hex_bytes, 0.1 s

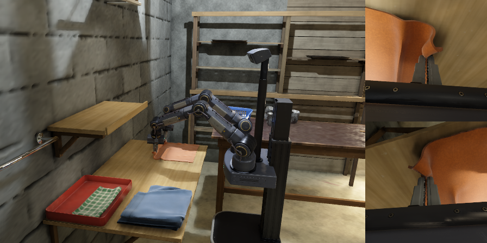R -130 722 2061, -16 96 -25, 93 6 -36, 4. L -170 724 1825, -6 96 29, -100 -5 -3, 3. Base. Camera 770, 1 27 96, 100 -2 0

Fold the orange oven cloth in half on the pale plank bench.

7F384C7A88448107DDFCF7F67B67AC7C280E817FFF800800800
